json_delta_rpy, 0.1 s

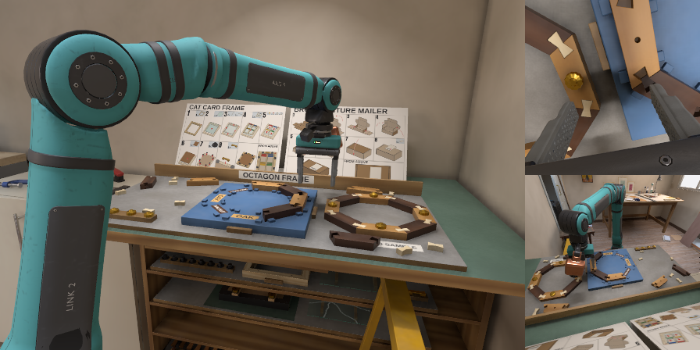R 689 -220 93, 0 0 -100, -16 99 0, 76. Base. Camera -138 -460 338, 87 42 -26, 44 -90 1

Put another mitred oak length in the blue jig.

{"arm": {"position": {"x": 20.7, "y": -11.9, "z": 0.1}, "rotation": {"roll": 0.1, "pitch": 0.1, "yaw": -1.2}, "grip": 0.96}}
